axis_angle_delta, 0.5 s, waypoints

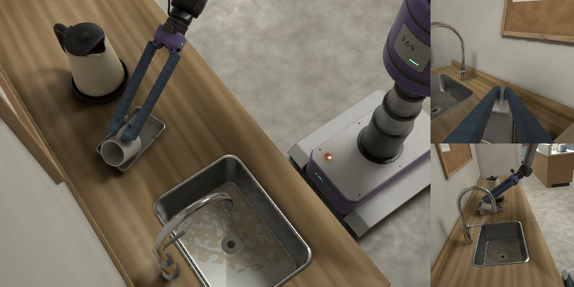R 967 -268 120, 84 39 -38, 45 -89 5, 13. Camera 1102 457 1383, -23 -38 -90, -82 57 -3

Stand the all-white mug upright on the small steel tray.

position: -4.6 -2.5 -1.3; rotation: 0.93 0.36 -0.03 1.1; gripper: 0.0
